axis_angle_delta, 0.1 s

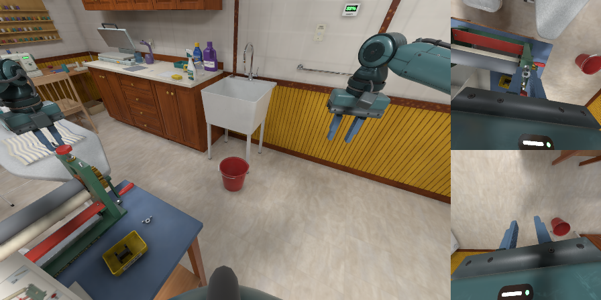R 518 -320 352, 0 1 -100, 27 96 1, 34. L 554 519 301, 0 1 -100, 87 -50 0, 17. Base. Camera 116 -1 623, 79 -1 -62, -1 -100 0

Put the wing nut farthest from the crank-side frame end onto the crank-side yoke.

right position: 0.0 0.0 0.0
left position: 0.0 0.1 -0.6; rotation: -0.74 -0.66 0.08 0.2; gripper: 1.0
